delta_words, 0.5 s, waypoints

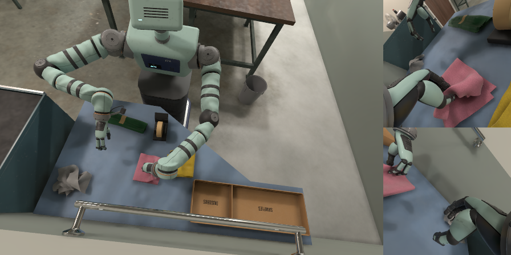R -300 775 277, -3 97 -26, -11 -26 -96, 44, tips 12 11 104, 18 68 105, 3 67 105. L -90 844 171, 10 99 -2, 98 -10 -17, 1, tips 14 -35 103, 18 -48 105, 3 -49 104. Base. Camera 875, 10 90 43, 99 -11 0

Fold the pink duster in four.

R right 0 open 1t500500500i500500500m500500500 L right 2 up 24 tipnear 2 tipright 14 close 1t501490495i499509496m500502499 B500500500
